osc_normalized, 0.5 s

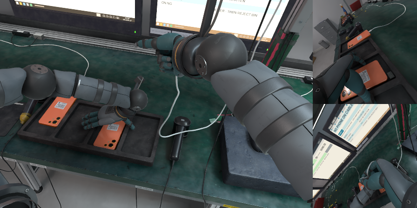R 444 -72 1196, 9 96 -26, 89 -19 -41, 0, tips 16 40 124, 17 56 126, 6 45 63, -10 43 56, -22 42 51. L 507 79 808, 20 4 -98, 28 -96 2, 96, tips 13 29 115, 21 -92 126, 4 -153 102, -18 -145 98, -39 -125 83. Camera 70 -272 1409, 69 29 -66, 45 -89 8

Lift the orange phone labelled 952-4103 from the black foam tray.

[0.003, 0.003, -0.001, 0.000, 0.000, 0.000, 1.00, 0.000, 0.000, 0.000, 0.000, 0.000, 0.000, 0.000, 0.000, 0.000, 0.000, 0.000, 0.000, 0.000, 0.000, 0.000, 0.011, -0.035, 0.006, 0.000, 0.000, 0.000, -1.00, 0.000, 0.000, 0.000, -0.001, 0.001, -0.015, 0.000, 0.000, 0.000, 0.000, 0.000, 0.000, 0.000, 0.000, 0.000]
